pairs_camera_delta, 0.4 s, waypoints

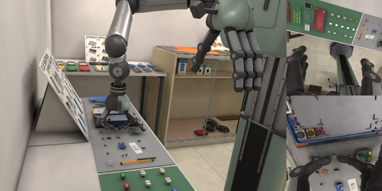R -104 130 915, -9 95 30, 97 1 24, 13, tips 0 -16 129, 23 103 129, 0 14 131, -23 102 129. L 155 -45 491, -9 95 30, -44 -31 84, 126, tips 0 76 145, 23 -74 147, 0 -74 147, -23 -74 147. Base. Camera 1282, 9 -95 -30

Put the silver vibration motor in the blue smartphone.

R: position x=+0 y=+0 z=+0 grip=-11 thumb thumb_x=+0 thumb_y=+6 thumb_z=+0 index index_x=+0 index_y=+0 index_z=+0 middle middle_x=+0 middle_y=-6 middle_z=+0 ring ring_x=+0 ring_y=+0 ring_z=+0 | L: position x=+0 y=+0 z=+0 | base forward=+0 left=+0 turn_left=+0.0
